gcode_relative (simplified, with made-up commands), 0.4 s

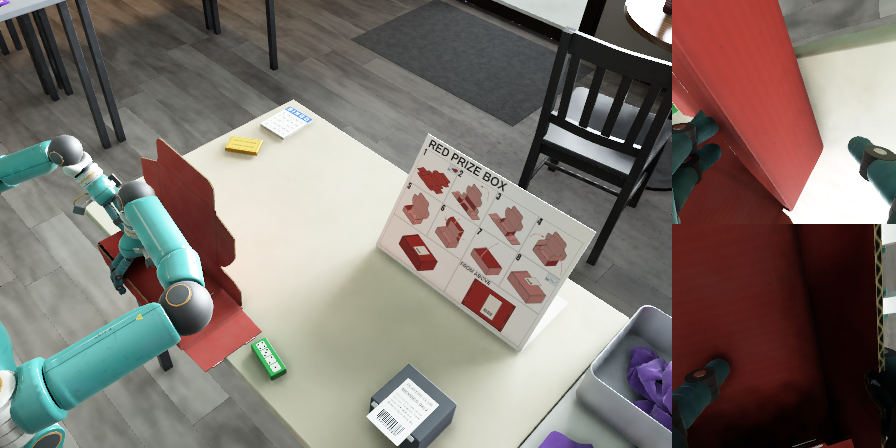R 461 7 828, -14 4 -99, -97 18 14, 89, tips 0 -53 148, 12 54 147, -12 53 147. L 525 129 855, 25 -62 -75, 39 77 -50, 100, tips 0 59 146, 12 -58 146, -12 -58 147. Base. Camera 163 -921 1913, 49 50 -72, 73 -68 2

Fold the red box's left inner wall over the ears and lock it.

T1 G91 G1 X0.0 Y0.0 Z0.0 A0.0 B0.0 C0.0 S85.8
T2 G91 G1 X-3.2 Y-1.3 Z2.3 A0.8 B2.2 C0.8 S92.5
T2 M100 (thumb) 0.0 -5.2 0.1
T2 M100 (index) 0.0 -1.9 -0.6
T2 M100 (middle) 0.0 5.4 0.0
